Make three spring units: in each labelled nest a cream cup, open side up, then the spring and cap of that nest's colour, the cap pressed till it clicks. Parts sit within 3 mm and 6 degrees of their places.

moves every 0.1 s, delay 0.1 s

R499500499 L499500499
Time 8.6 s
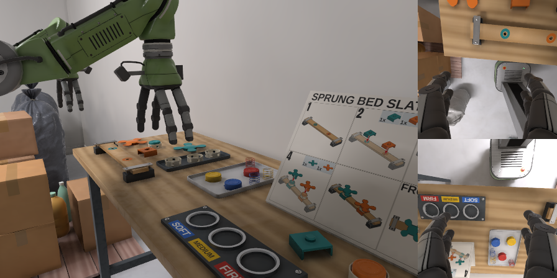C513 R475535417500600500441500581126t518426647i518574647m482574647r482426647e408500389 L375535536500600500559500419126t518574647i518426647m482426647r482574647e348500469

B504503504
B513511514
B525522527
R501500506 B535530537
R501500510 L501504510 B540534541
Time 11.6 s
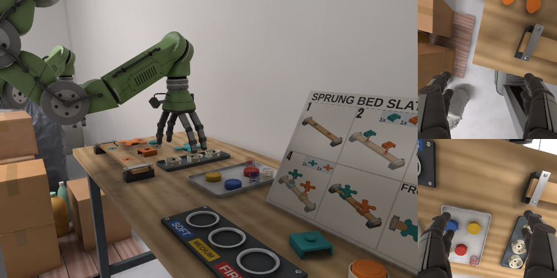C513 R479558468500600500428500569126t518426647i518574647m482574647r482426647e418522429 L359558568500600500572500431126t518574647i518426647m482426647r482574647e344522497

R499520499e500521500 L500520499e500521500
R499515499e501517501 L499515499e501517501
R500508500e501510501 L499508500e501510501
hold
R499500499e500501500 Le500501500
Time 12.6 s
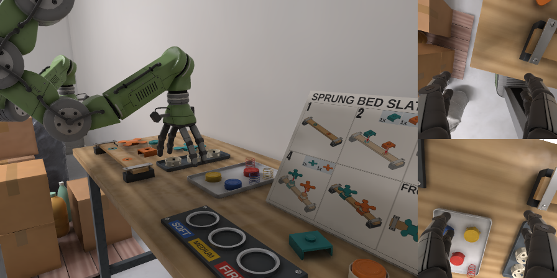C513 R479565469500600500427500568126t518427647i518573647m482573647r482427647e419529430 L360565568500600500571500429126t518574647i518426647m482426647r482574647e345529498

R506496520500488500500t500512500i500489500m500489500r500511500 L503496511500512500500
R508497527500484500500t500510500i500489500m500489500r500511500 L504497516500516500500
R510498532500483500500t500507500i500489500m500489500r500511500 L505499518500518500500
R511499534501483500500t500505500i500489500m500489500r500511500 L505499519500518500500
R511499534501482500500t500505500i500489500m500489500r500511500 L504500518500518500500
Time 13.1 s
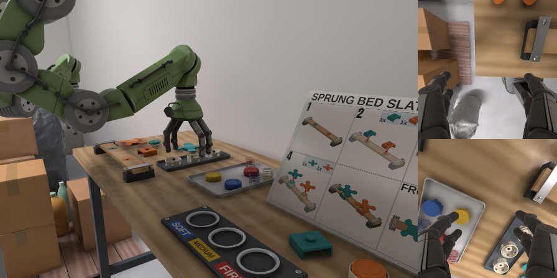C513 R484564484499600499411500546096t518443647i518555647m482555647r482445647e428526438 L362564576500600499548500412126t518574647i518426647m482426647r482574647e346527506

R511499534501482499500t500506500i500489500m500489500r500511500 L503501515501517499500
R511499534501483499500t500507500i500489500m500489500r500511500 L503502510501511499500
R511499534501483499500t500508500i500489500m500489500r500511500 L502503506501505500500
R511499533501482500500t500509500i500489500m500489500r500511500 L500502502500502500500
R511499534501482500500t500509500i500495500m500495500r500505500
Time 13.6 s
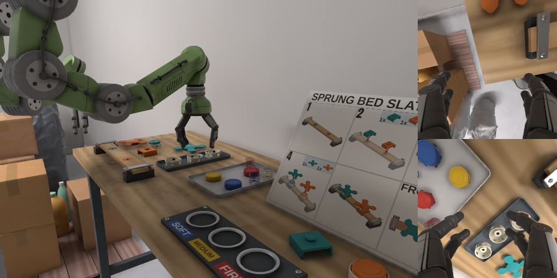C513 R491564503500600499401500514070t518453647i518539647m482539647r482461647e439523451 L364565582500600500531500405126t518574647i518426647m482426647r482574647e348527511

R511499534501483499500t500509500i500496500m500496500r500504500
R511499534501483499500t500509500 L500500499
R511499534501482500500t500503500i500492499m500492499r500508499
R511500534501482500500t500512498i500479495m500479495r500521495
R511504532501483499500t500503499i500496499m500496499r500504499
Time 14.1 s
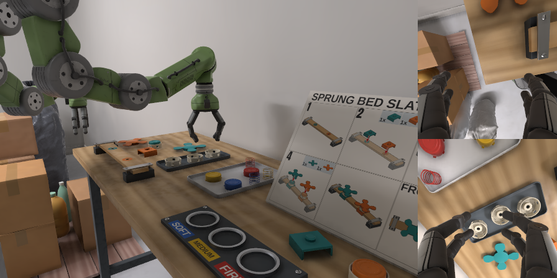C513 R497564522499600499402499481049t518464647i518529646m482529646r482471646e448517465 L364565582500600500531500405126t518574647i518426647m482426647r482574647e348527511

R510509529501483499500t500501500i500506501m500506501r500494501
R508514523502483500500i500512502m500512502r500488502
R505516515502483500500
R503516507501482499500
R501514502501483499500
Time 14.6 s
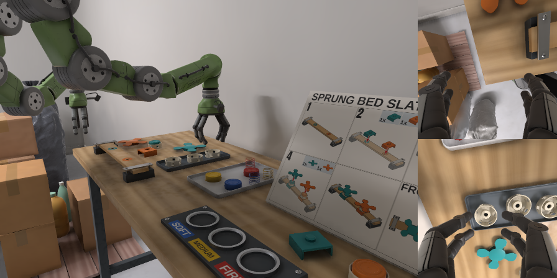C513 R501571533500600499413499450053t518466647i518534646m482534646r482466646e453514473 L364565582500600500531500405126t518574647i518426647m482426647r482574647e347527511

R500508500501489500500
R500504499501495500500
hold
hold
hold
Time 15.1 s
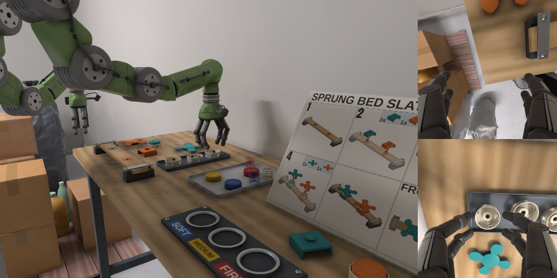C513 R501573533500600500419500441053t518466647i518535646m482535646r482465646e453515473 L364565582500600500531500405126t518574647i518426647m482426647r482574647e347527511

hold
hold
R499498498 L499498499
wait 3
R500507499
R501515498
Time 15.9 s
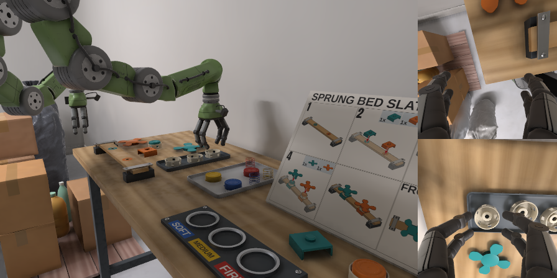C513 R501573533500600500419500441053t518466647i518535646m482535646r482465646e452515473 L363565582500600500531500405126t518574647i518426647m482426647r482574647e347527511

R500516498
R500511498
R499506499
hold
hold
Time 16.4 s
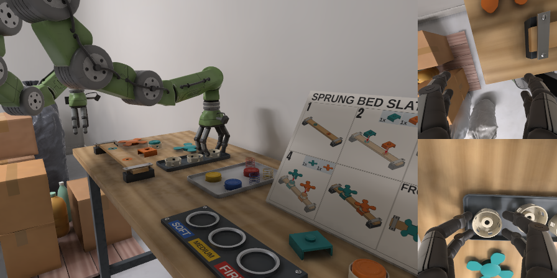C513 R501580533500600500419500441053t518466647i518535646m482535646r482465646e452517473 L363565582500600500531500405126t518574647i518426647m482426647r482574647e347527511

hold
Rt500505500i500495500m500495500r500505500
hold
Rt500505500i500495500m500495500r500505500
Rt500505500i500495500m500495500r500505500
Rt500506500i500495500m500499500r500505500
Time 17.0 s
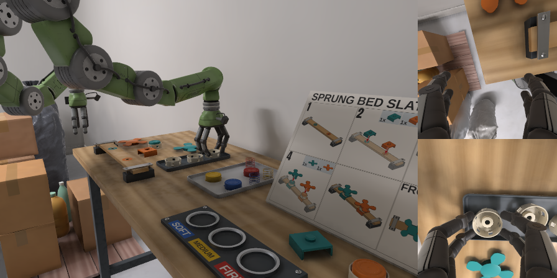C513 R501580533500600500419500441044t518470647i518530647m482531647r482469647e452517473 L363565582500600500531500405126t518574647i518426647m482426647r482574647e347527511

Rt500501500i500499500r500501500
Rt500507498i500490498m500489498r500509498
Rt500513495i500481494m500479494r500518494
Rt500517494i500475492m500474492r500524492
Rt500517494i500475491m500474491r500525491
Ri500476492
hold
Rr500524493
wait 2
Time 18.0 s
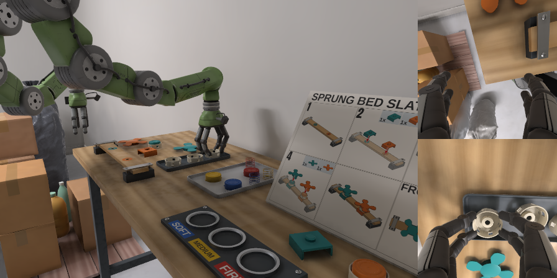C513 R501580533500600500419500441038t519474646i518527646m482528646r482472646e452517473 L363565582500600500531500405126t518574647i518426647m482426647r482574647e347527511

R500490498
R500479496
R501469490
R503464480
R506470465
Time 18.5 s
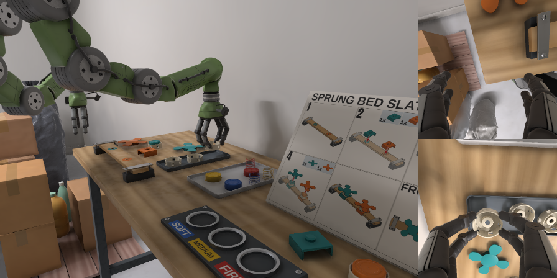C513 R502568529500600501419501441038t519474646i518527646m482528646r482472646e452515470 L363565582500600499531499405126t518574647i518426647m482426647r482574647e347527511

R508481453 L500499498
R510492447
R511497445
R511500444
R510500444
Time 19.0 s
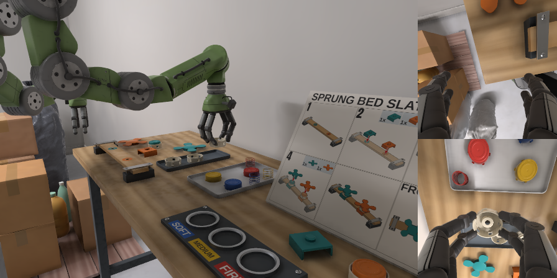C513 R507563502500600501419501441038t519474646i518527646m482528646r482472646e448518454 L364565582500600500531499405126t518574647i518426647m482426647r482574647e347527511

R509500445
R508500445
R507500444
R506500443
R504500444
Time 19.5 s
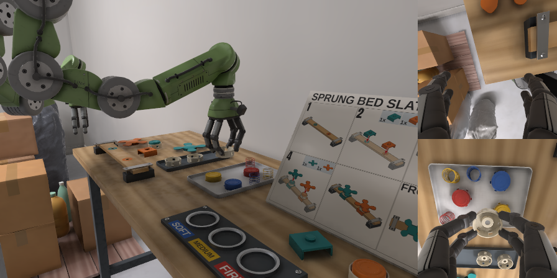C513 R511563472500600501419501441038t519474646i518527646m482528646r482472646e443519440 L364565582500600500531499405126t518574647i518426647m482426647r482574647e348527511

R501501444
R498500444
R496500444
R493500445
R489500445
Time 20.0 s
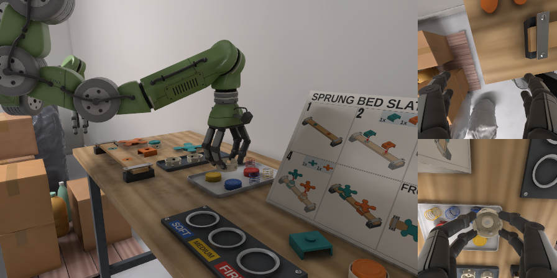C513 R509563443500600501419501441038t519474646i518527646m482528646r482472646e435519431 L364565582500600500531500405126t518574647i518426647m482426647r482574647e348527511

R485500446
R482500447
R479502449
R478505453
R480512462
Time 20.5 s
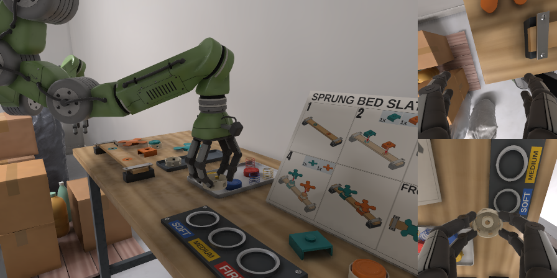C513 R500564415500600501419501441038t519474646i518527646m482528646r482472646e425519426 L364565582500600500531500405126t518574647i518426647m482426647r482574647e348527511

R484519473
R490521484t499516495i501476492m501475492r501524492
R495519492
R497512496
R499506499
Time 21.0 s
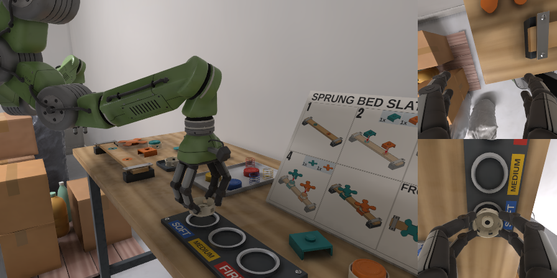C513 R495573407500600501419500441038t519474646i518527646m482529646r482472646e421523426 L364565582500600500531500405126t518574647i518426647m482426647r482574647e348527511

hold
Ri501476492m501475491r501524492
R499499499i501476492m501475491r501524492
Ri501476492m501475491r501524492
R499500499i501476492m501475492r501524492
R500503500i501476492m501475492r501524492
R501506500i501476492m501475492r501524492
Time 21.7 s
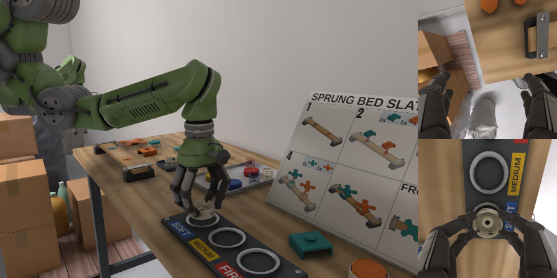C513 R495574407500600500419500441038t519474646i518527646m482528646r482472646e421523426 L364565582500600500531500405126t518574647i518426647m482426647r482574647e348527511

R500508500i501476492m501475492r501524492
R499507500i501476492m501475492r501524492
R499505500i501476492m501475492r501524492
R499504499i501476492m501475492r501524492
Ri501476492m501475492r501524492
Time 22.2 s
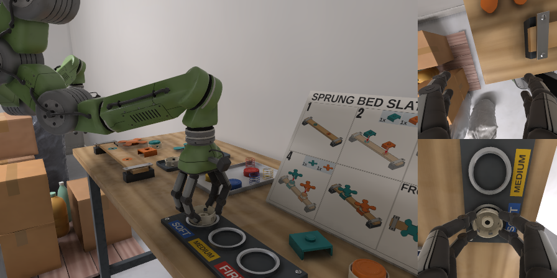C513 R495578408500600500419500441038t519474646i518527646m482528646r482472646e421525426 L364565582500600500531500405126t518574647i518426647m482426647r482574647e348527511

Ri501476492m501475492r501524492
Ri501476492m501475492r501524492
Ri501476492m501475491r501524492
Rt499512497i501482495m501481495r501518495
Rt500504499i500494499m500493499r500506499
R500499500t500499500i500501500m500501500r500499500
R500498500t500499500i500501500m500501500r500499500
Rt500499500i500502500m500502500r500499500
R499498499t500498500i500502500m500502500r500498500
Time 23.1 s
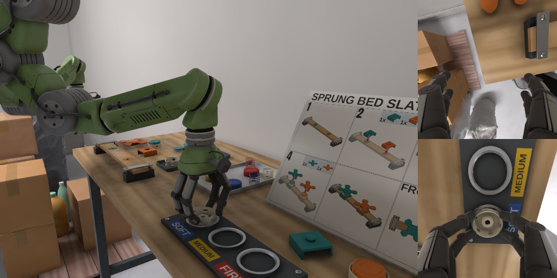C513 R495578408500600500419500441042t519472646i518530646m482531647r482470646e421525426 L364565582500600500531500405126t518574647i518426647m482426647r482574647e348527511

R499496499t500494500i500505500m500505500r500495500
R500489500t500486500i500512500m500512500r500487500
R501480503t500489500i500510500m500509500r500490500
R506472512500501500500
R511469522500502500500
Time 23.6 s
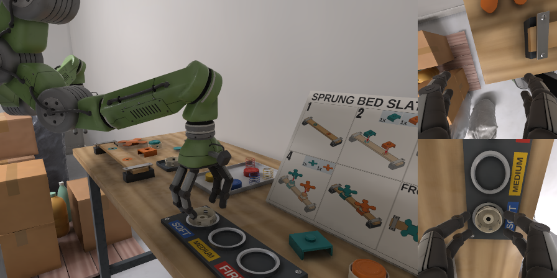C513 R495572409500600500419500442064t519459647i518540646m482540647r482460647e422521426 L364565582500600500531500405126t518574647i518426647m482426647r482574647e348527511

R516477535500503500500
R520487545
R520495550500502500500
R517498551501502500500
R513500552501502500500
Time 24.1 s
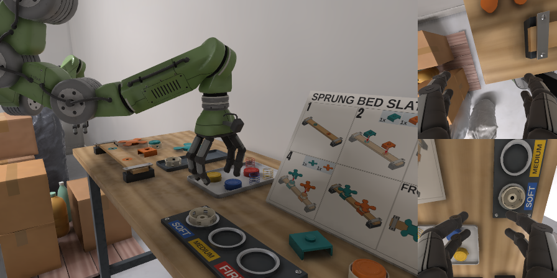C513 R505563430500600499416499445066t519459646i518541646m482541647r482459646e432519429 L364565582500600500531500405126t518574647i518426647m482426647r482574647e348527511

R510500553501502500500
R507499554501503499500
R503499555
R499500555501502500500
R495500554501502500500
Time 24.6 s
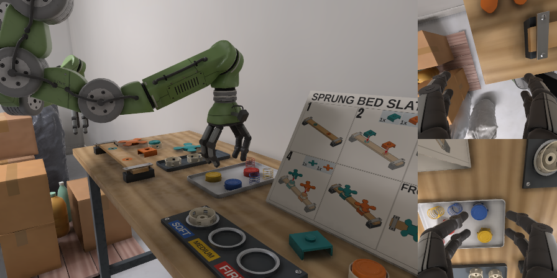C513 R510563460500600499414499449066t519459646i518541646m482541647r482459646e440520437 L364565582500600500531500405126t518574647i518426647m482426647r482574647e348527511

R491500553501502499500
R487500552501502499500
R483499551501502500500
R479499551501502500500
R476500549501503500500
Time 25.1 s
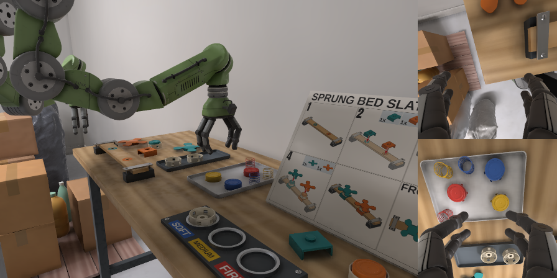C513 R504563489500600499412500452066t519459646i518541646m482541647r482459646e443521448 L364565582500600500531500405126t518574647i518426647m482426647r482574647e348527511

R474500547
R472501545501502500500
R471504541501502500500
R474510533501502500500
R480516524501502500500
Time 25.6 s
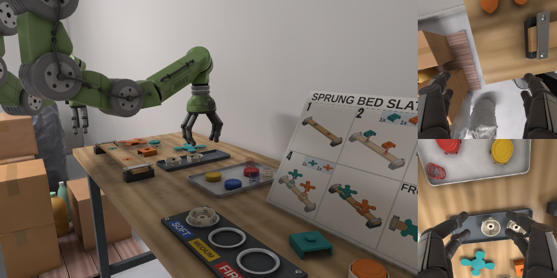C513 R490565513501600499410500456066t519459646i518541646m482541647r482459646e441522458 L364565582500600500531500405126t518574647i518426647m482426647r482574647e348527511

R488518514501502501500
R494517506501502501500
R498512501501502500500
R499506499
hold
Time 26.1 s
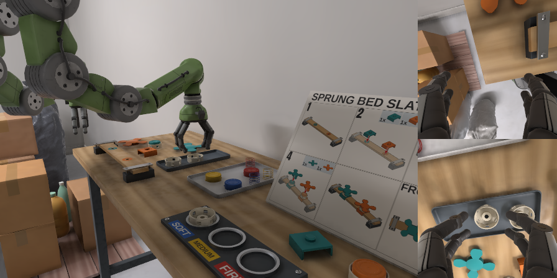C513 R486573519500600500409500459066t519459646i518541646m482541647r482459646e440526459 L364565582500600500531500405126t518574647i518426647m482426647r482574647e347527511

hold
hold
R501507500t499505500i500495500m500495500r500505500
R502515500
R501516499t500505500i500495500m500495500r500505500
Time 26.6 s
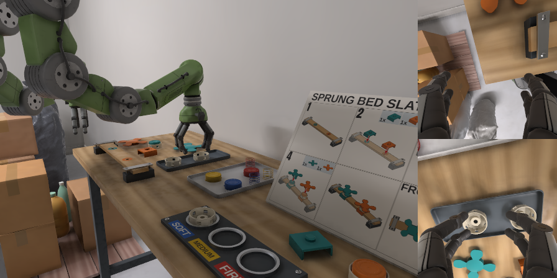C513 R486575520500600500409500459062t518461646i518539646m482539647r482461646e440527459 L363565582500600500531500405126t518574647i518426647m482426647r482574647e347527511

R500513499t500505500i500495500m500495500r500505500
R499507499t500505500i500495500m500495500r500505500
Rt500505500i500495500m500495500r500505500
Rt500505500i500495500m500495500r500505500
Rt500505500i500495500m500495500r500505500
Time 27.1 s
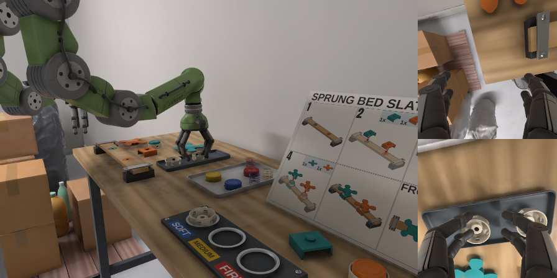C513 R486580520500600500409500459048t518468647i518532646m482532647r482467646e439528459 L363565582500600500531500405126t518574647i518426647m482426647r482574647e347527511

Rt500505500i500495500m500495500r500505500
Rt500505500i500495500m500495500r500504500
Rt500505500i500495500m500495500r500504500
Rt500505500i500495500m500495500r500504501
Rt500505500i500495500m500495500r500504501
